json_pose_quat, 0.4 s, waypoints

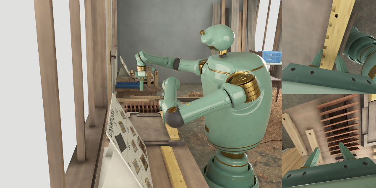R 492 -432 138, -1 -1 -100, 1 100 -1, 64. L 360 -48 42, 0 0 -100, -100 0 0, 40. Base. Camera 598 1220 553, -6 -96 -27, -100 6 2
{"right": {"position": [0.492, -0.432, 0.138], "rotation": [0.004, -0.007, -1.000, 0.003], "gripper": 0.064}, "left": {"position": [0.360, -0.048, 0.042], "rotation": [0.000, 0.708, -0.706, 0.002], "gripper": 0.040}, "base": [0.000, 0.000, 0.000]}

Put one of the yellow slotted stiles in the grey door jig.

{"right": {"position": [0.491, -0.431, 0.138], "rotation": [0.009, -0.007, -1.000, 0.003]}, "left": {"position": [0.360, -0.048, 0.032], "gripper": 0.030}, "base": [0.000, 0.001, 0.000]}
